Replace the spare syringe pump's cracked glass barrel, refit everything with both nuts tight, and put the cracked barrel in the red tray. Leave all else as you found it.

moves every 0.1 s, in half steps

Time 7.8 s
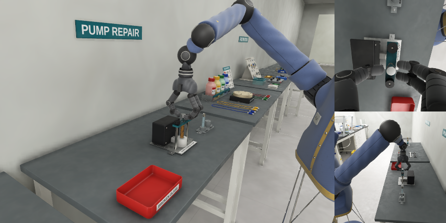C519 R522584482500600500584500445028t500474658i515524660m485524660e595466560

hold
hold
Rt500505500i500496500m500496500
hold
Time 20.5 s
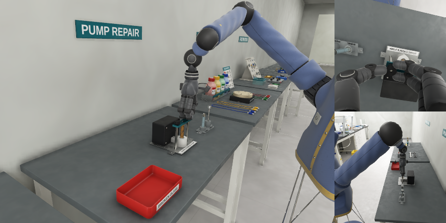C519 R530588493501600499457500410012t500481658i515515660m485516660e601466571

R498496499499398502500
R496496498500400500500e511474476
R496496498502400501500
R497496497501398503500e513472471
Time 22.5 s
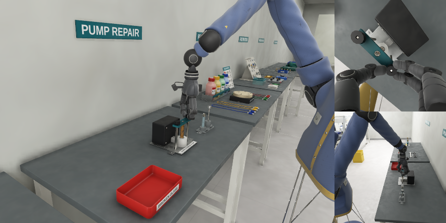C519 R530588491501600500482501598013t500481658i515515660m485517660e618439536

R503496497500456500500t500497499i500502499m500502499e493508515
Rt500497499i500503499m500503499e487512523
R501494498t500494500i500507499m500506499e489512524
R502494496500520500500t500495501i500508500m500506500e479524545
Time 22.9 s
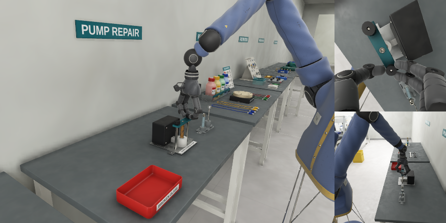C519 R530587491501600499455501589021t500477657i515520660m485521660e617441539

R502494496500560500500t500498501i500506500m500504500e462546577
R498498499500592500500i500502500m500501500
R497500501500604500500
R498498495500604500500i500499500
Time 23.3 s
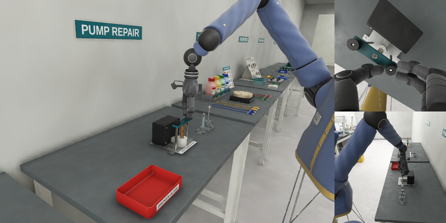C519 R529587492500600499510501600028t500474658i515525660m485525660e611449553

R500496496501604498500
R499496497501602498500e477528527
R500498500501604498500
R500498500500604500500
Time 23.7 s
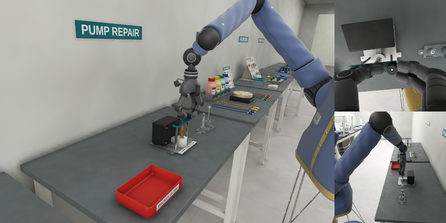C519 R529587492500600499575500566027t500475658i515524660m485524660e607455560

R500500500500604500500e479530526
R502498501501602498500
R503498499501604498500
R503498499503604499500e480532524
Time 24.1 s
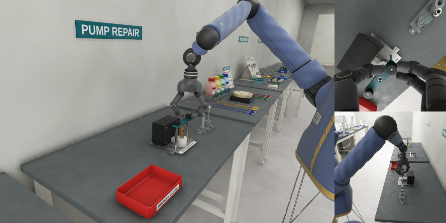C519 R529587492500600499600500496027t500475658i515524660m485524660e604461567

R502498501501604498500
R502496501500604500500e484528521
R504498502500604500500
R505498498501600498500e484526517
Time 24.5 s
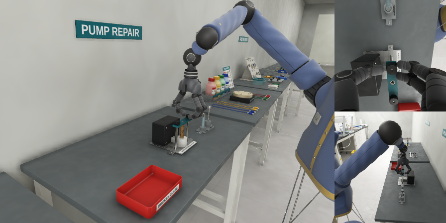C519 R529587493500600499570499429027t500475658i515524660m485524660e601466571

R503500497501600498500
R503498497501600498500
R505498498500598500500e486528516
R505498498500598500500
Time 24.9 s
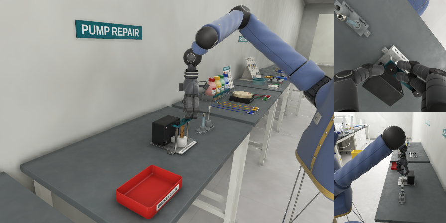C519 R529587493500600499505499400027t500475658i515524660m485524660e598472575

R503496497500598500500e488524512
R503498497501600498500
R504498495501598498500e485524509
R504498495500600500500
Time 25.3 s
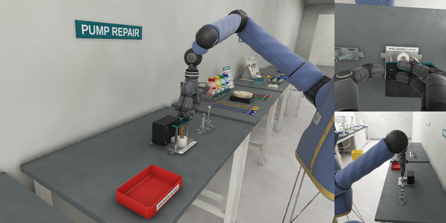C519 R530587493500600499437500423027t500475658i515524660m485524660e595477578

R503498495500598500500e486526511
R503500497501598498500
R503500495501578498500t500505500i500495500m500495500e490516502
R502504496500538500500e499498497
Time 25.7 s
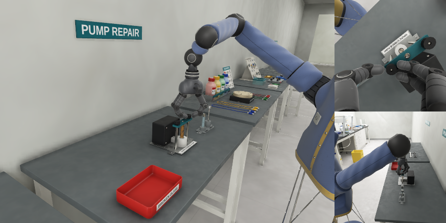C519 R530587492501600499402501479026t500475658i515524660m485524660e593481579

hold
Rt500498500i500495500m500495500
R503500499500500500500i500495500m500495500
Rm500501500
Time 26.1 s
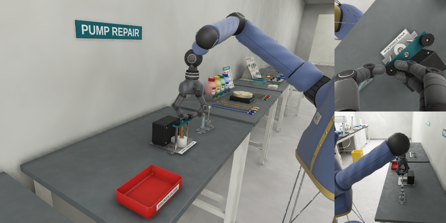C519 R530587492500600499402500482019t500477658i515518660m485519660e594480579

Rt500504499i500498499m500498499
R503498497t500512494i500492495m500491495
Rt500520489i500486492m500485492
R503498497500498500500t500519489i500484491m500484491
